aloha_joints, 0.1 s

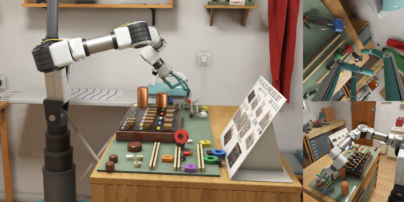R joints 109 -7 -104 82 -116 63 -101, 608 283 85, 64 24 -73, 68 27 68, 67, tips 0 53 155, 29 17 200, -29 17 200. Torso joints 312. Base. Camera 619 -1800 527, -9 97 -23, 100 9 1
[1.910, -0.116, -1.817, 1.433, -2.017, 1.094, -1.760, 0.39, 0.000, 0.053, 0.155, 0.029, 0.017, 0.200, -0.029, 0.017, 0.200, 0.312, 0.000, 0.000, 0.000]

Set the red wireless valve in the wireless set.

[1.885, -0.125, -1.834, 1.413, -2.041, 1.071, -1.759, 0.38, 0.000, 0.054, 0.155, 0.029, 0.017, 0.200, -0.029, 0.017, 0.200, 0.312, 0.000, 0.000, 0.000]
